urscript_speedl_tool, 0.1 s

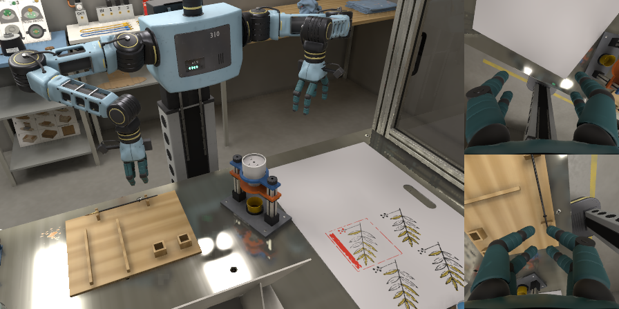R -298 668 861, 0 100 0, -17 0 98, 16, tips 19 -17 131, 19 15 130, -19 15 130, -19 -15 130. L 222 532 1039, 0 100 1, -62 1 -78, 100, tips 18 58 131, 19 -58 131, -19 -57 131, -19 58 131. Base. Camera 794, -2 57 82, 100 4 0

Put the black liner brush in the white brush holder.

speedl(in_tool([-0.023, 0.018, 0.110, -0.01, 0.02, -0.34]), a=5) # right
rq_move(211) # right
set_thumb([0.000, 0.000, 0.000]) # right
set_index([0.000, 0.000, 0.000]) # right
set_middle([0.000, 0.000, 0.000]) # right
set_ring([0.000, 0.000, 0.000]) # right
speedl(in_tool([0.061, 0.210, 0.048, 0.00, -0.01, 1.18]), a=5) # left
rq_move(26) # left
set_thumb([0.000, 0.000, 0.000]) # left
set_index([0.000, 0.000, 0.000]) # left
set_middle([0.000, 0.000, 0.000]) # left
set_ring([0.000, 0.000, 0.000]) # left
set_base([0.000, 0.000, 0.00])
